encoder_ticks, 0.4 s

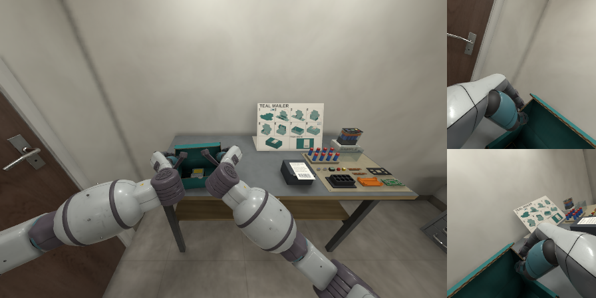R joints 63 17 -46 115 -25 -83 116, 804 7 143, 76 40 -51, 55 -81 18, 0, tips 24 48 153, 30 71 156, 6 63 153. L joints 79 50 -66 124 -10 -93 146, 775 219 142, 84 -20 -50, -33 -92 -19, 0, tips 24 -47 153, 29 -70 155, 6 -63 154. Torso joints 390. Base. Head 0 34. Camera 237 0 559, 83 0 -56, 0 -100 0
2764,2240,1527,3352,1767,1105,3369,0,24,48,153,30,71,156,6,63,153,2951,2616,1296,3457,1940,988,3712,0,24,-47,153,29,-70,155,6,-63,154,390,0,0,2048,2047,2440

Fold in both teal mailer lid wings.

2702,2271,1483,3334,1605,1224,3504,0,23,61,148,29,54,150,6,61,152,2902,2616,1233,3435,1744,1020,3812,0,23,-62,147,29,-56,150,6,-59,152,390,0,0,2048,2045,2440
